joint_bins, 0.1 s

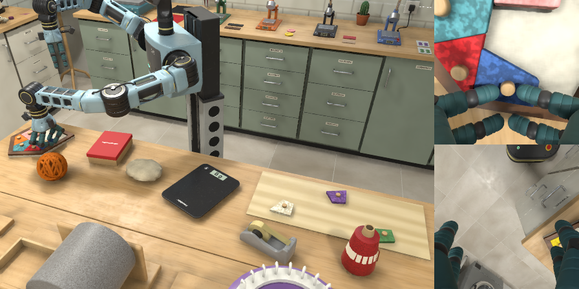R joints 129 46 -110 95 -63 97 136, 470 -220 216, 0 0 -100, 0 100 0, 112, tips 19 -66 131, 19 66 131, -19 66 131, -19 -66 131. L joints 82 14 -81 54 -101 94 -99, 589 110 13, -3 4 -100, -76 -65 0, 16, tips 19 17 108, 19 -15 108, -19 -10 108, -19 9 108. Torso joints 634. Base. Camera 541 1435 851, -36 -73 -58, -89 45 0

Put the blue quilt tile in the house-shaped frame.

128 128 128 128 128 128 128 255 128 128 128 128 128 128 128 128 128 128 128 128 130 132 130 136 130 132 135 55 128 128 129 128 128 128 128 128 128 128 128 128 128 128 128 128
